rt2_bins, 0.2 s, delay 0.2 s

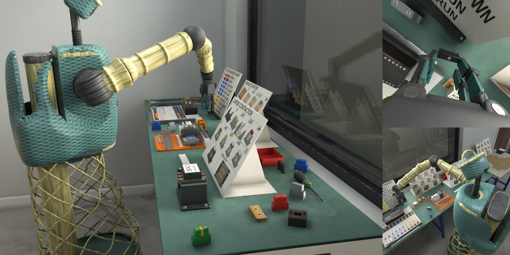R 804 191 78, 0 0 -100, 14 -99 0, 46. Base. Camera -171 -1756 565, 39 88 -27, 91 -41 -3

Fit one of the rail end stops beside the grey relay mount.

0 119 96 144 127 128 144 172 128 128 128
